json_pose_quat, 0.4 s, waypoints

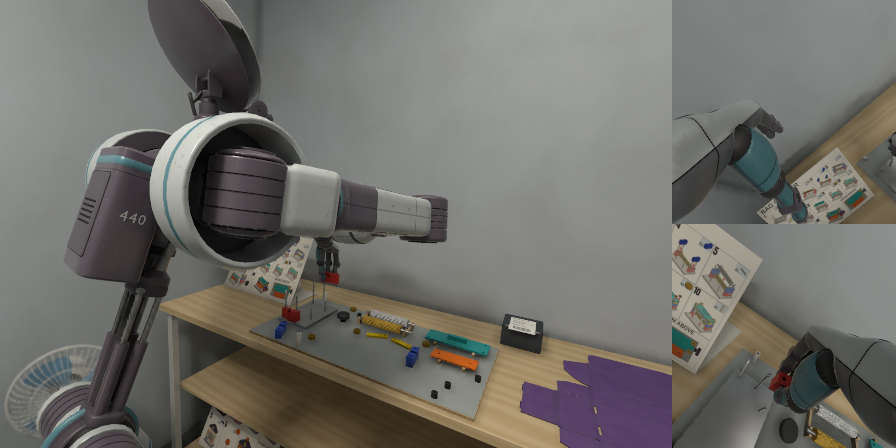R 685 228 165, -2 1 -100, 97 23 -1, 15, tips 21 39 153, 30 73 155, 6 75 154. L 684 524 573, 0 0 -100, -100 0 0, 119, tips 21 14 152, 30 -130 154, 6 -130 154. Camera -242 -659 550, 73 67 -14, 68 -73 4
{"right": {"position": [0.685, 0.228, 0.165], "rotation": [0.008, -0.622, -0.783, 0.002], "gripper": 0.015, "thumb": [0.021, 0.039, 0.153], "index": [0.030, 0.073, 0.155], "middle": [0.006, 0.075, 0.154]}, "left": {"position": [0.684, 0.524, 0.573], "rotation": [0.001, 0.707, -0.707, -0.002], "gripper": 0.119, "thumb": [0.021, 0.014, 0.152], "index": [0.030, -0.130, 0.154], "middle": [0.006, -0.130, 0.154]}}

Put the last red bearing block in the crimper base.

{"right": {"position": [0.696, 0.296, 0.162], "rotation": [0.005, -0.647, -0.763, -0.002], "gripper": 0.001, "thumb": [0.025, 0.060, 0.147], "index": [0.029, 0.059, 0.150], "middle": [0.006, 0.068, 0.152]}, "left": {"rotation": [0.001, 0.707, -0.707, -0.001]}}
